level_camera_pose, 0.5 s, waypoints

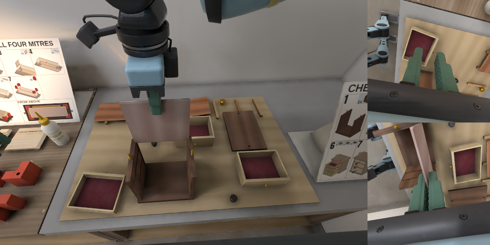R -55 238 240, 0 100 0, -7 0 100, 3. L -341 260 162, 0 100 1, -7 -1 100, 20. Base. Head -3 50. Camera 519, 0 77 64, 100 0 0
R486559310500600500493500600003 L415565291500600501493499600020 B500500500 E500500

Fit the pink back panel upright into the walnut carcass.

R486578310500600500493500600000
